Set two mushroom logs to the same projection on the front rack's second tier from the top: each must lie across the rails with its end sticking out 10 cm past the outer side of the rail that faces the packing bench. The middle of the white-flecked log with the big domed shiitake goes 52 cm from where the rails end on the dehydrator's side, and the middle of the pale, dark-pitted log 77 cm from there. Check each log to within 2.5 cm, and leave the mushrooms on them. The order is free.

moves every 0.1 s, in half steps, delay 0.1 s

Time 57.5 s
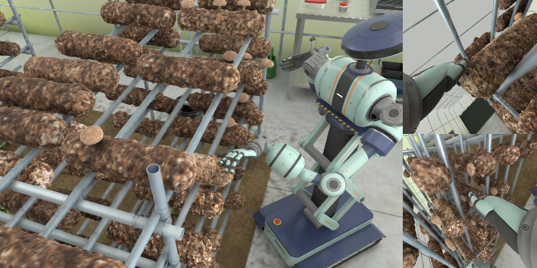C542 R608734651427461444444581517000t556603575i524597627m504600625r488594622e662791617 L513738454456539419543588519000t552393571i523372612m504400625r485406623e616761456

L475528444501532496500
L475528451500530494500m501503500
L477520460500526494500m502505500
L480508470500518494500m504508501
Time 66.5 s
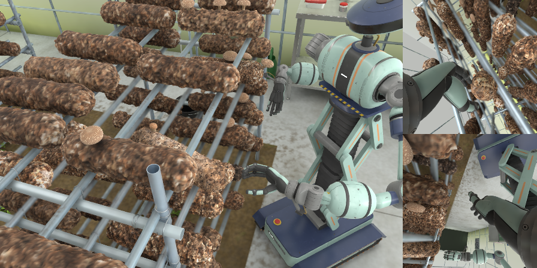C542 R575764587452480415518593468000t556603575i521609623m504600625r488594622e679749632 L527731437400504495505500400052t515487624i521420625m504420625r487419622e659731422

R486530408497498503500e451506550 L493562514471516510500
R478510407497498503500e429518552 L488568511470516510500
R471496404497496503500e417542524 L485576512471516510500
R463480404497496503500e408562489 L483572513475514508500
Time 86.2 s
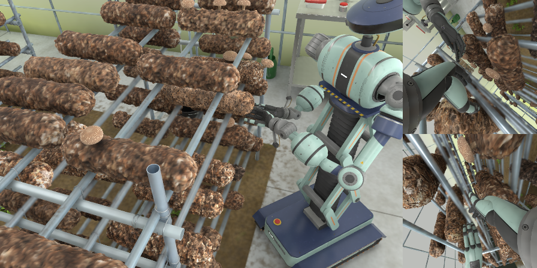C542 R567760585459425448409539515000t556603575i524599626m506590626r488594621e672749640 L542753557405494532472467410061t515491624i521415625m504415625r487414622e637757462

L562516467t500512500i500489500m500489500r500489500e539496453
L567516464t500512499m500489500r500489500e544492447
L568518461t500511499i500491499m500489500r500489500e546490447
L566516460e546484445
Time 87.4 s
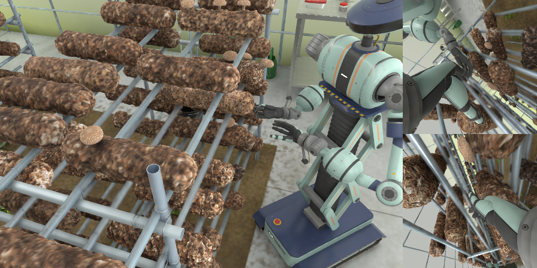C542 R567760585459425448409539515000t556603575i524599626m506590626r488594621e672750640 L570761539405494532472468410096t515512623i521394624m504394625r487393622e666756443

hold
hold
hold
hold
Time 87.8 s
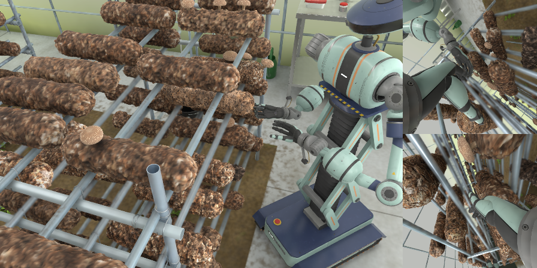C542 R567760585459425448409539515000t556603575i524599626m506590626r488594621e672749640 L570761539405494532472467410096t515512623i521394624m504394625r487393622e666756443

hold
hold
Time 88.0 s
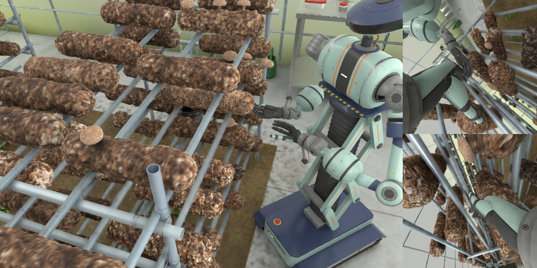C542 R567760585459425448409539515000t556603575i524599626m506590626r488594621e672749640 L570761539405494532472467410096t515512623i521394624m504394625r487393622e666756443

hold
hold
hold
hold
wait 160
done
